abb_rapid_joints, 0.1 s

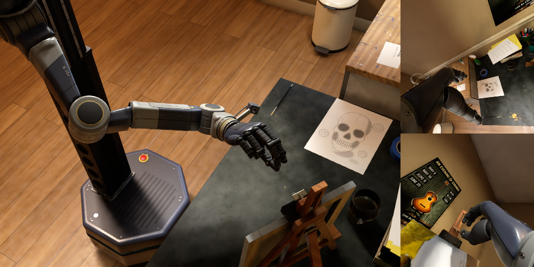R joints 15 63 -93 52 -50 -73 115, 761 -172 1235, 88 -39 -27, 27 -5 96, 14, tips 15 32 124, 24 62 125, 6 61 125, -10 40 66, -21 39 60. L joints 39 92 -51 80 52 -104 43, 588 268 1383, 0 0 -100, -95 -31 0, 96, tips 15 12 123, 21 -106 124, 4 -106 125, -13 -107 122, -28 -104 102. Torso joints 784. Camera 982 -723 2067, -38 50 -78, 84 53 -7
T_ROB_R: MoveAbsJ [15.3,63.5,-93.2,51.9,-50.1,-73.1,114.7], vmax, fine, tool0;
T_ROB_R: g_MoveTo 14.5;
T_ROB_R: Set_thumb [15.1,31.8,124.3];
T_ROB_R: Set_index [23.5,61.5,125.4];
T_ROB_R: Set_middle [6.0,61.1,125.5];
T_ROB_R: Set_ring [-10.2,40.1,66.2];
T_ROB_R: Set_little [-21.0,39.1,60.0];
T_ROB_L: MoveAbsJ [38.7,91.9,-50.8,79.8,52.2,-104.4,42.9], vmax, fine, tool0;
T_ROB_L: g_MoveTo 96.0;
T_ROB_L: Set_thumb [15.0,12.0,123.1];
T_ROB_L: Set_index [21.1,-105.6,124.2];
T_ROB_L: Set_middle [4.0,-106.2,125.3];
T_ROB_L: Set_ring [-12.6,-106.9,121.5];
T_ROB_L: Set_little [-28.2,-104.3,102.2];
Set_torso [784.2];

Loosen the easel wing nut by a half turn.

T_ROB_R: MoveAbsJ [11.9,64.9,-92.1,41.1,-50.7,-67.5,120.7], vmax, fine, tool0;
T_ROB_R: g_MoveTo 14.7;
T_ROB_R: Set_thumb [15.2,31.7,124.3];
T_ROB_R: Set_index [23.5,61.3,125.5];
T_ROB_R: Set_middle [6.0,61.3,125.6];
T_ROB_R: Set_ring [-10.1,40.2,66.3];
T_ROB_R: Set_little [-20.7,39.1,60.1];
